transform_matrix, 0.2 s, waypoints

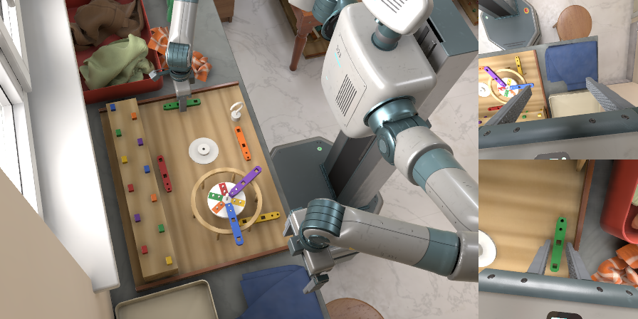R 531 -268 26, 0 0 -100, -4 -100 0, 36. L 417 441 367, 0 0 -100, 0 100 0, 128. Base. Camera 717 677 1465, -20 -42 -89, -95 29 7
right matrix: 0.999 -0.045 0.000 0.531 -0.045 -0.999 -0.001 -0.268 0.000 0.001 -1.000 0.026; gripper: 0.036
left matrix: -1.000 -0.001 -0.002 0.417 -0.001 1.000 -0.001 0.441 0.002 -0.001 -1.000 0.367; gripper: 0.128
base: 0.000 0.000 0.000

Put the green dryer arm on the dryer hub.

right matrix: 0.999 -0.045 0.004 0.530 -0.045 -0.999 -0.003 -0.267 0.005 0.002 -1.000 0.026
left matrix: -1.000 -0.001 -0.001 0.417 -0.001 1.000 -0.001 0.441 0.001 -0.001 -1.000 0.367
